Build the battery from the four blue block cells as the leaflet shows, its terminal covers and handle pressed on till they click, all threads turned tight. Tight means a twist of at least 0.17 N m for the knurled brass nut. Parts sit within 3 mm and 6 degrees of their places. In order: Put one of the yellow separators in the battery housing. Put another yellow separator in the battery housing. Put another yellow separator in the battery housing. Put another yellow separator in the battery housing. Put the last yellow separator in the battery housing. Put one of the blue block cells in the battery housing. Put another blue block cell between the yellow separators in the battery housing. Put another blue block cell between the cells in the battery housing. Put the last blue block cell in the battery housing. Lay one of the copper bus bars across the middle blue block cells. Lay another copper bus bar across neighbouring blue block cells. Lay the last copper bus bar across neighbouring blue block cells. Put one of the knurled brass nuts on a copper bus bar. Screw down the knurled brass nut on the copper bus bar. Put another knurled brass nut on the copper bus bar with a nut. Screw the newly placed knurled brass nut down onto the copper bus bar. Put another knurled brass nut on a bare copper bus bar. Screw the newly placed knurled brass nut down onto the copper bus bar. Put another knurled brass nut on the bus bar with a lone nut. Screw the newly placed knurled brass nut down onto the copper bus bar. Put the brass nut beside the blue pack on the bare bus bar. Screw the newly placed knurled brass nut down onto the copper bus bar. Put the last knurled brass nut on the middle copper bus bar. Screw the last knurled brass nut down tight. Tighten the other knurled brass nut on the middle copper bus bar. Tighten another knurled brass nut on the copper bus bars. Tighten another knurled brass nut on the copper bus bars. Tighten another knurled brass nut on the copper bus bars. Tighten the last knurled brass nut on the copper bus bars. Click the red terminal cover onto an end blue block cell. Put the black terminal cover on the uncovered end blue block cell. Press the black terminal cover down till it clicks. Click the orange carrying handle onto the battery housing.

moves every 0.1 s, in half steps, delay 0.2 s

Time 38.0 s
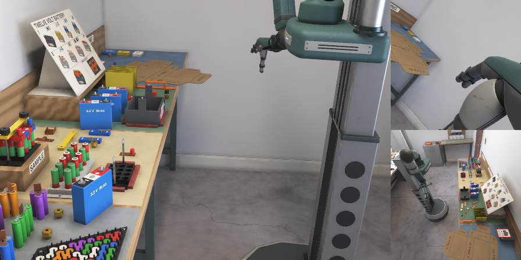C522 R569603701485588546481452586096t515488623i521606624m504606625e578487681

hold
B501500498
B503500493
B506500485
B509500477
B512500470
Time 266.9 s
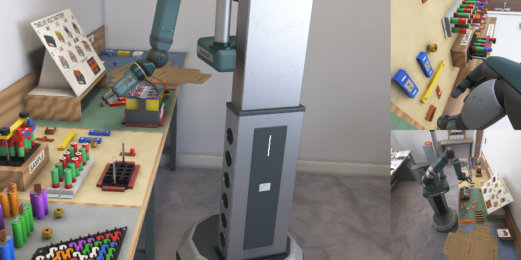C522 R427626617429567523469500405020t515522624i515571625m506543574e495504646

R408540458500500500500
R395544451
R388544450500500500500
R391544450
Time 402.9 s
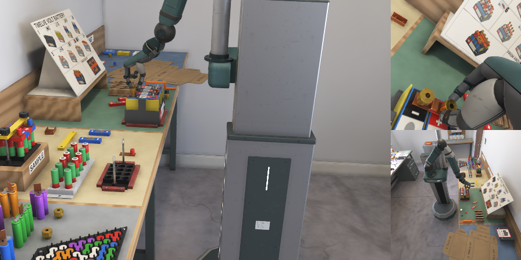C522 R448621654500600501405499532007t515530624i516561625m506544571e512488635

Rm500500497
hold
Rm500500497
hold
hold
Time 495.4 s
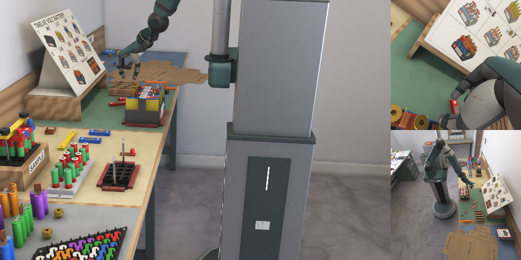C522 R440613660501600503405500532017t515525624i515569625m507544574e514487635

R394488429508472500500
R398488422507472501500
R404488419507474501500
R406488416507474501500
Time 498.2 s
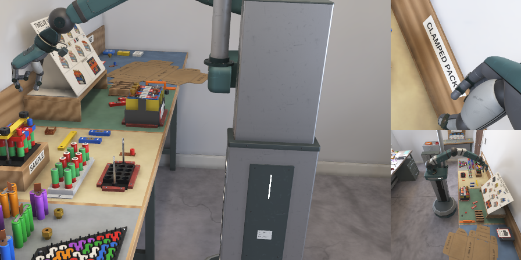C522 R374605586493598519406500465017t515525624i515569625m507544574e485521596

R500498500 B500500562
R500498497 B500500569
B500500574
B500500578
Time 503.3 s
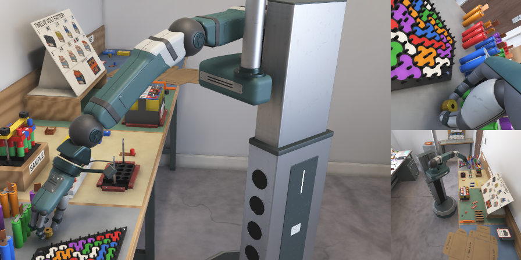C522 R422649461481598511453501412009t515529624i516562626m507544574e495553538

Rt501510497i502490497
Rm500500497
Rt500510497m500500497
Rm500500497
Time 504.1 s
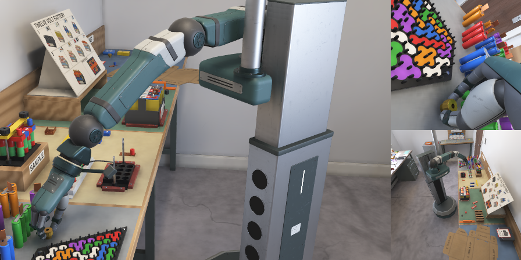C522 R422649461481598511453501412007t515530624i516561625m507544568e495553538

R527462512
R546478521500498500500m500500497
R540502518500498500500
R520526511
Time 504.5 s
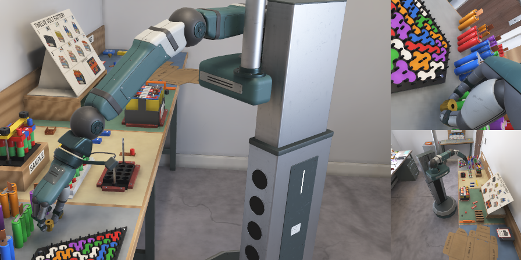C522 R424643462481598510453500412007t516530624i516561625m507544566e496545538

R506536503
R501530499
R503516500
hold
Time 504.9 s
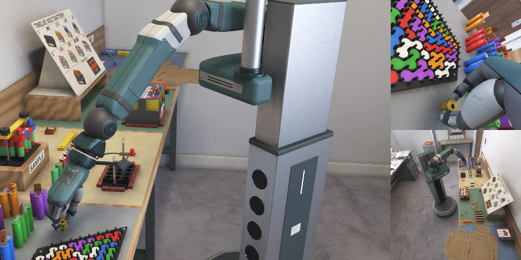C522 R429647465481598510454500411008t516530624i516561625m507544563e497541538

hold
hold
Rt501505499i501495499
Rt500501500i500499500
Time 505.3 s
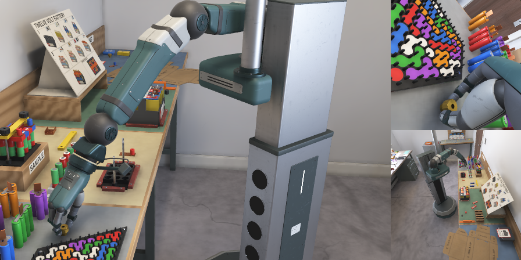C522 R429649465482598510454500411008t516530624i516561625m507544563e497543538

Rt500498500i500502500
Rt500496500i500504500
Rt500492500i500509500m500500502
Ri500509500m500497504
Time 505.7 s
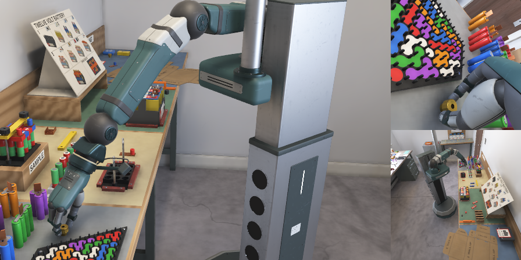C522 R429649465482598510454500411010t516529624i516562626m507544563e497543538

Rt500497500i500506500m500498507
Rm500499507
Rm499501506
Ri499500500m499502504
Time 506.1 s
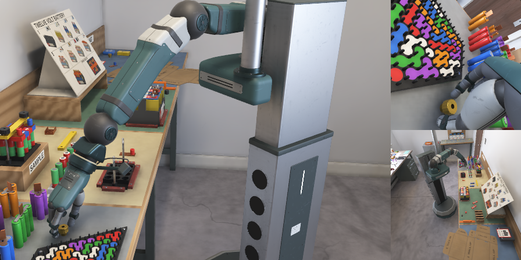C522 R429649465482598510454500411020t516522624i516571626m507542567e497543538

hold
hold
R499484501499502499500m500500501
R499470501497506497500
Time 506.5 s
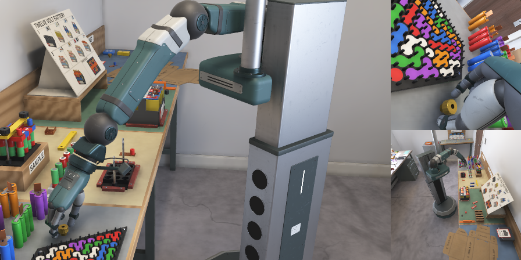C522 R429649465482598510454500411021t516522624i515572626m506543573e497543538

R497472500494514492500
R497482500490524485500
R496492502487530482500
R496496504488528483500
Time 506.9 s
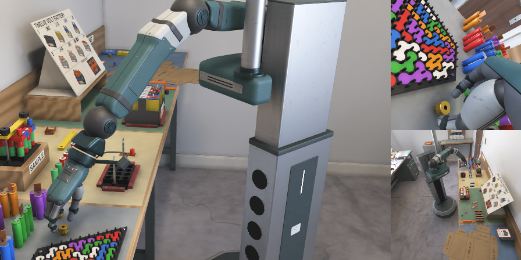C522 R429645465485598509450500414020t516522624i515572626m506543574e497539538

R497498503491524486500
R499498501493518490500
R501500501497510494500
R501500501
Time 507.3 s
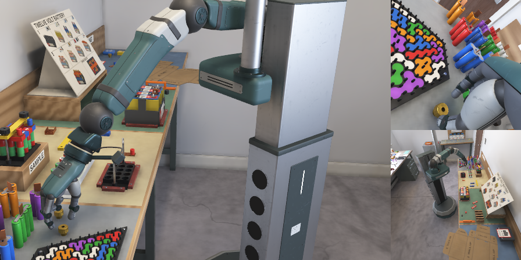C522 R429643465498600502434500425020t516522624i515572626m506543574e496539539

R500500500500500500500
hold
R500502500
R503512503
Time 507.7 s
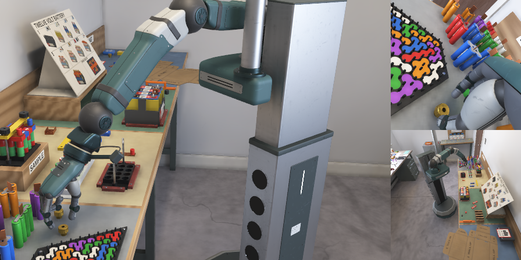C522 R429644465500600500430500428020t516522624i515572626m506543574e496539539

R504522504
R503526503
R500520500
R500512500
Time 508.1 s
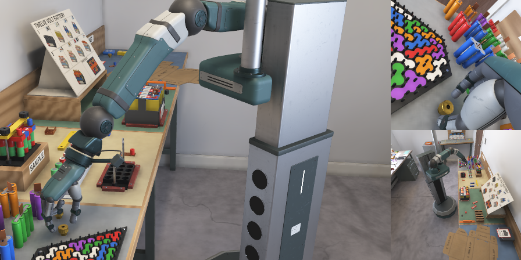C522 R429647465500600500431500428020t516522624i515572626m506543574e496540539

hold
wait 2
Rt499504500i500494500
hold
Rt500504500i500494500
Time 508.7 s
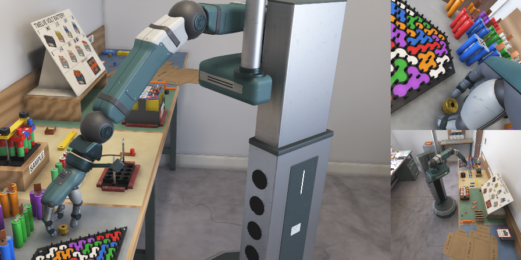C522 R429649465500600500431500428020t516522624i515572626m506543574e495543539

Rt500504500i500494500
Ri500494500
Rt500503500i501493499
Rt500499500i500497499
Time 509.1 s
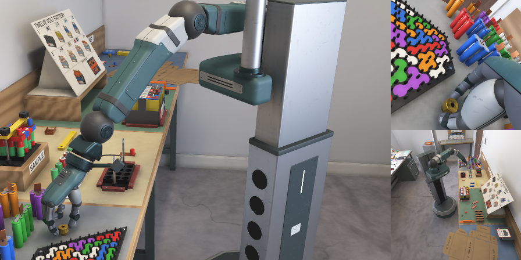C522 R429649465500600500431500428012t515527624i515565626m506543574e495543539

Rt501504499i501495498m500500499
Rt501509498i501492498m500500497
Rt501512497i501490497
Rm500500497
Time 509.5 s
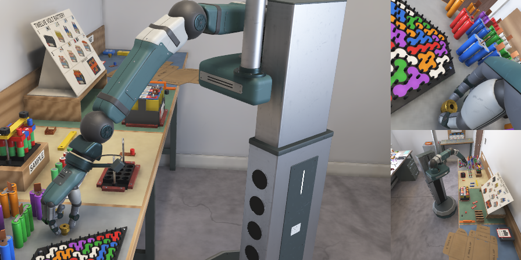C522 R429649465500600500431500428010t515527624i515561625m506543574e495543539

Ri502490497m500500497
Rm500500497
Rm500500497
hold
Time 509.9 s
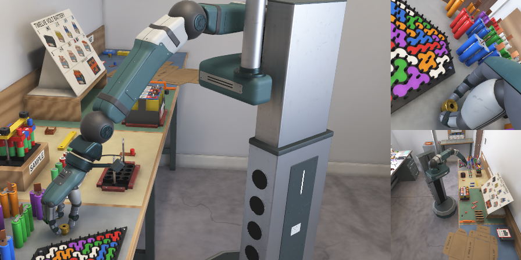C522 R429649465500600500431500428009t515529624i515561625m506544570e495543539

R500490500m500500497
R500472500
R500452500i501490497m500500497
R501438501
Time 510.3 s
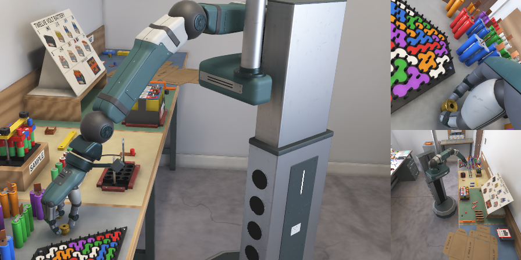C522 R429648465500600500431500428008t515529624i516561625m506544567e496542539

R501432501m500501498
R500430500
R500430500
R500428500
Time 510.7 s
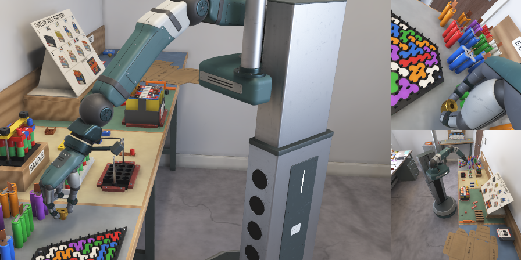C522 R429637465500600500431500428009t515529624i516561625m506544564e497533540

R501430501
R500430500
R496428507
R487420520500504500500
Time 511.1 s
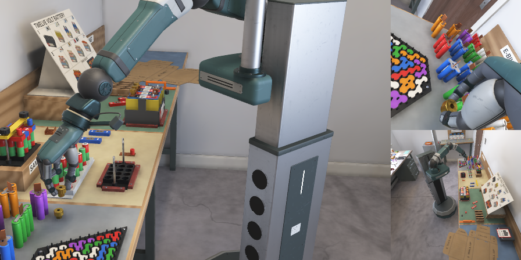C522 R429622465500600500431500428009t515529624i516561625m506545563e499523542

R475422539500508500500
R463440561500512500500
R450452580500514500500
R445456594501516499500t502510498m500500499
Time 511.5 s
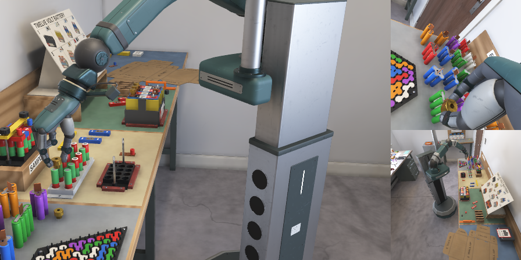C522 R427606469500600500429500430009t515529624i516561625m506545563e501513547

R444454604501518499500
R446452608500518500500
R449456611500520500500
R453460615500520500500
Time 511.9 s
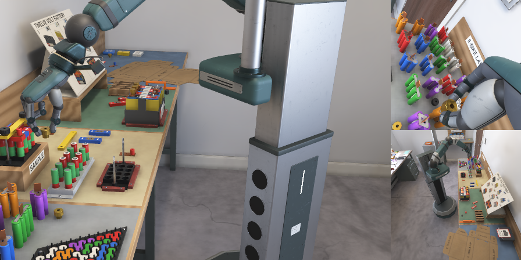C522 R416597487500600500421500439009t515529624i516561625m506545563e499504556

R456468618500520500500
R460476622501520499500
R465486626501520499500
R469494627501520501500
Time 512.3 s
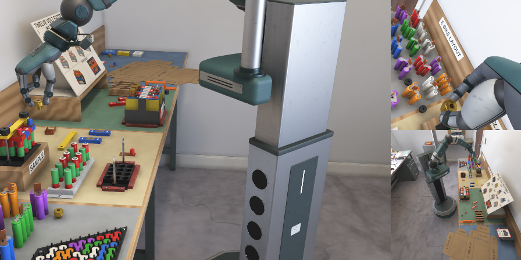C522 R406588511500600499413500451009t515529624i516561625m506545563e498497568

R473498628501520501500
R479500631500522500500
R485500631500522500500
R489500632501522499500
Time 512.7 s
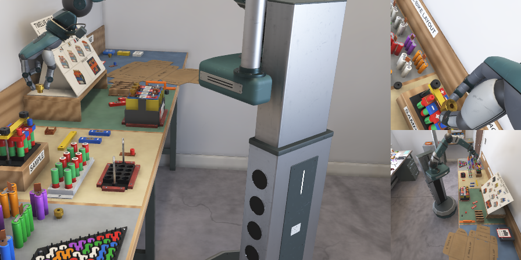C522 R400587536500600500407500464009t515529624i516561625m506545563e498492578

R495498632501522499500
R500500632500522500500
R506498631501522501500
R512498631500522500500
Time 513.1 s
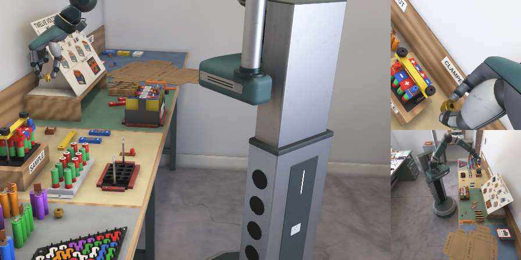C522 R397587563501600500402500480009t515529624i516561625m506545563e499489588

R519498632501522499500
R524500629501522499500
R530500629500524500500
R536500629500524500500
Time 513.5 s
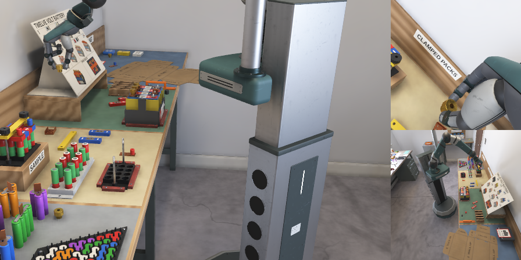C522 R400586589500600500400500496009t515529624i516561625m506545563e502485597

R540500627500524500500
R545500624501524499500
R551500621501524499500t502511497
R558504620501524499500
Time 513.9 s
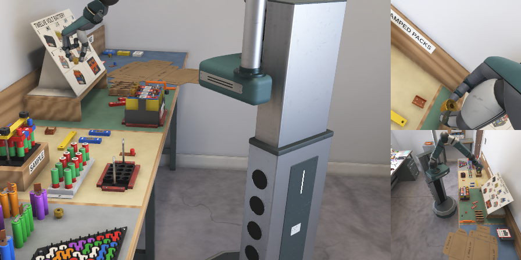C522 R406587615500600499401500514009t515529624i516561625m506545563e506482606

R562514615501524501500
R566528611501524501500
R569544602501522499500
R568560594501522499500
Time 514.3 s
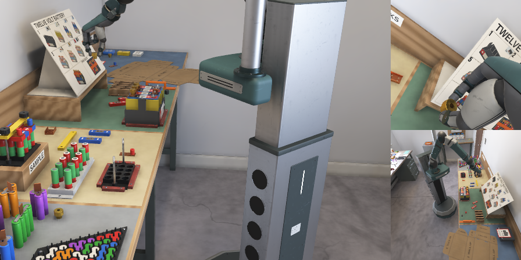C522 R418588639500600500405500531009t516529624i516561626m506545563e512480613

R568570588500522500500
R571572582500522500500
R571570574501520499500
R565562566501518499500
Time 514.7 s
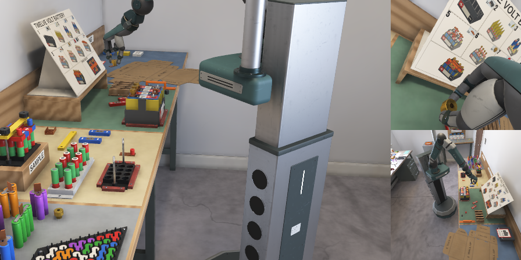C522 R431599658500600500411500546009t516529624i516561626m506545563e512482622

R556552552501514499500
R542538537500510500500
R528522523501506501500
R513508512
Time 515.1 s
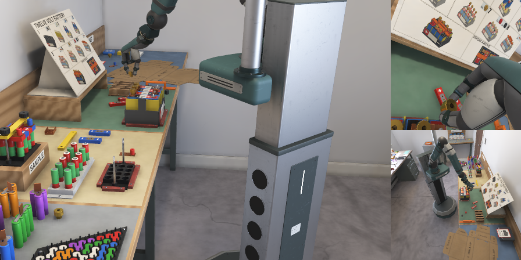C522 R444613671500600499418501557009t516529624i516561626m506545563e510486631

hold
R501500501500500500500
hold
R501504501
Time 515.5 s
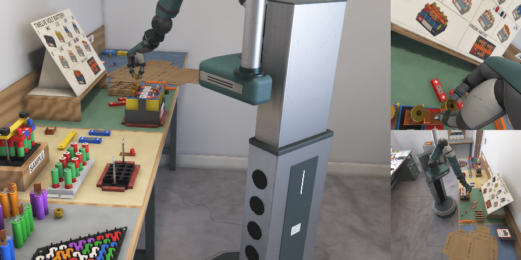C522 R448616674500600500420500559009t516529624i516561626m506545563e510488633

R506512500
R508518500
R510518498499500499500
R506516500
R503514500500500500500
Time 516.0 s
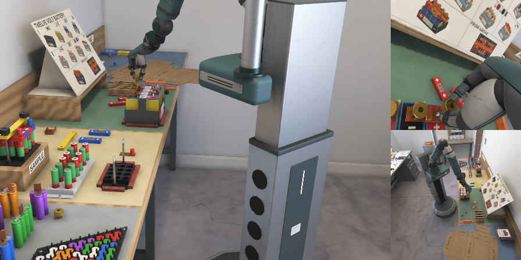C522 R449618674500600500420500560009t516529624i516561626m506545563e509489634

R500510500
hold
hold
Rt500505498i501495498m500500501
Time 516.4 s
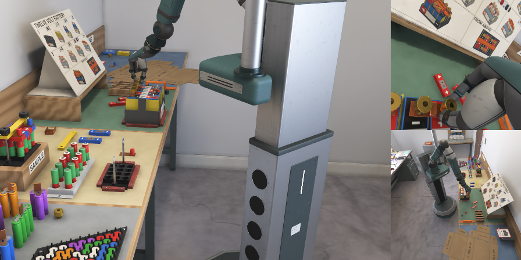C522 R449621674500600500420500560009t516529624i516561626m506545563e508490635

Rt500496500i500504500m500500502
Rt498495500i501505500m500500503
Rt494497500i506503500
Rt489501500i511498500m500500502
Rt487506500i513494500m500500502
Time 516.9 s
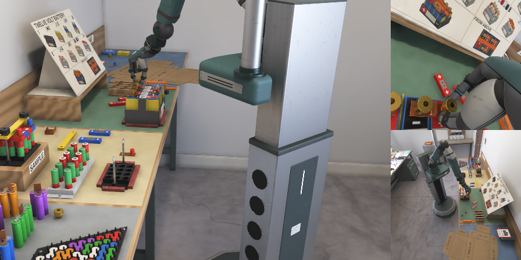C522 R449621674501600500420500560013t516526624i516564625m506545564e508490635

Rt491507500i509493500
Rt498509500i501492499m500500502
Rt506511499i495489497
Rt509512499i493488497
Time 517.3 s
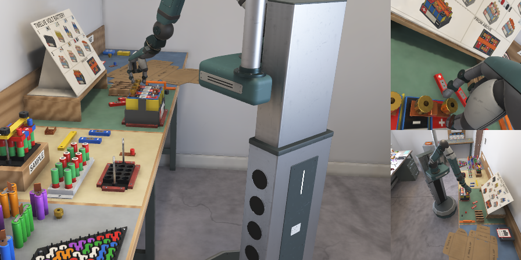C522 R449621674501600500420500560008t502530624i530560626m506545567e508490635

Rt510507499i495491497
Ri495492497
Rt510507498i494492496
Rt511507498i494492496m500500501
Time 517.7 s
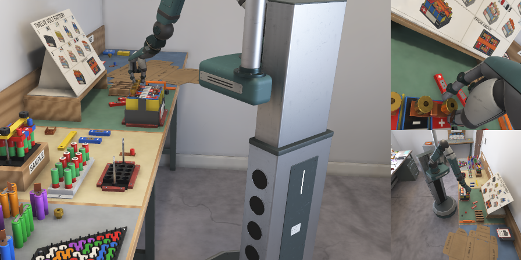C522 R449621674500600500420500560001t504534624i528556626m506545568e508490635

Rt511508497i494491496
Rt510509497i494491496
Rt510510496i495490496
Ri497489496
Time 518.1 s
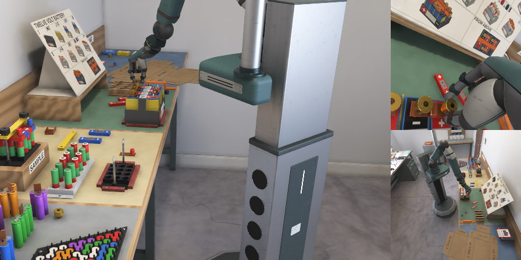C522 R449621674500600500420500560005t509531624i523559626m506545569e508490635

Rt507512497
Rt503499500i499501500
Rt502496500i499505500
Rt501495500i499505500
